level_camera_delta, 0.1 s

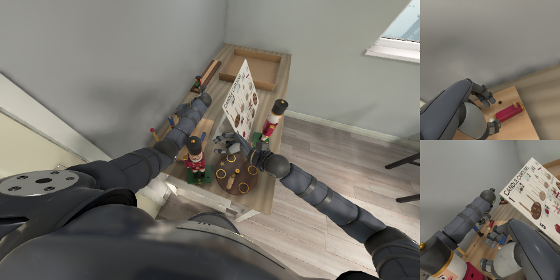R 30 471 290, -91 42 6, 7 0 100, 25, tips 15 27 125, 24 67 126, 7 67 126, -9 40 66, -22 39 59. L -150 615 585, -11 98 19, 98 14 -13, 32, tips 15 -24 124, 23 -70 126, 7 -70 126, -10 -40 66, -21 -39 59. Base. Head 17 56. Camera 696, 0 83 56, 100 0 0

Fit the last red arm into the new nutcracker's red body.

R500500500500500500499t500500500i500500500m500500500r500500500l500500500 L499507502500500500501t500500500m500500500r500500500l500500500 B500500500
